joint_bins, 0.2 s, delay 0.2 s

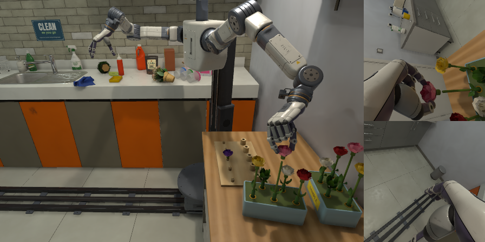R joints 91 30 -70 95 -120 93 -121, 617 -96 440, 0 0 -100, 100 0 0, 96, tips 15 -12 123, 21 106 124, 4 106 125, -13 107 122, -28 104 102. L joints -31 119 -82 66 84 59 28, 208 863 281, 6 47 -88, -99 13 0, 21, tips 16 -22 124, 16 -71 125, 6 -45 63, -10 -43 56, -22 -42 51. Torso joints 866. Camera 708 1282 670, -33 -83 -45, -92 38 -2

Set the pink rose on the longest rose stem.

128 129 128 128 128 128 128 255 128 128 128 128 128 128 128 128 128 128 128 128 128 128 128 129 129 128 132 129 127 124 17 128 128 128 128 128 128 128 128 128 128 128 128 128 128 128 128
